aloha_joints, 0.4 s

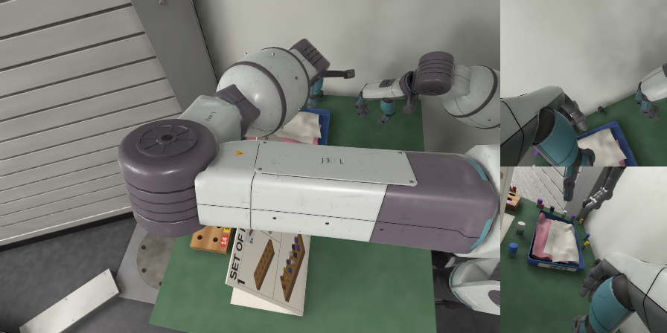R joints 8 22 -27 138 1 -92 30, 442 -101 87, 0 -1 -100, 100 9 0, 36, tips 21 29 154, 30 86 154, 6 86 154. L joints 111 45 -119 122 56 -39 49, 573 41 208, 0 0 -100, -70 71 0, 35, tips 21 -31 153, 30 -86 154, 6 -86 154. Torso joints 553. Base. Camera 122 564 945, 47 -27 -84, -68 -72 -14
[1.944, 0.783, -2.074, 2.130, 0.986, -0.679, 0.850, 0.29, 0.021, -0.031, 0.153, 0.030, -0.086, 0.154, 0.006, -0.086, 0.154, 0.143, 0.393, -0.465, 2.405, 0.019, -1.611, 0.524, 0.31, 0.021, 0.029, 0.154, 0.030, 0.086, 0.154, 0.006, 0.086, 0.154, 0.553, 0.000, 0.000, 0.000]

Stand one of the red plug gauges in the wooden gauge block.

[1.991, 0.788, -2.145, 1.976, 1.190, -0.552, 0.599, 0.26, 0.022, -0.037, 0.152, 0.030, -0.084, 0.154, 0.006, -0.085, 0.154, 0.147, 0.392, -0.464, 2.406, 0.020, -1.613, 0.523, 0.31, 0.022, 0.029, 0.153, 0.030, 0.086, 0.155, 0.006, 0.086, 0.155, 0.552, 0.000, 0.000, 0.000]
